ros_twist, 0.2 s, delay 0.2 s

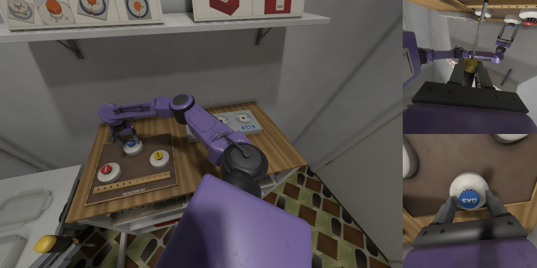R 638 -286 63, 0 0 -100, 76 66 0, 70. L 397 81 194, 0 -100 -6, 100 0 0, 28. Base. Head -62 49. Camera 87 -69 647, 30 -58 -76, -89 -46 0

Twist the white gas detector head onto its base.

right_twist: {linear: {x: 0.000, y: 0.000, z: -0.002}, angular: {x: 0.00, y: 0.00, z: 0.00}}
right_gripper: {position: 0.030}
left_twist: {linear: {x: 0.000, y: 0.000, z: 0.000}, angular: {x: 0.00, y: 0.00, z: 0.00}}
left_gripper: {position: 0.018}
cmd_vel: {linear: {x: 0.000, y: 0.000}, angular: {z: 0.00}}
head: {pan: 0.00, tilt: 0.00}
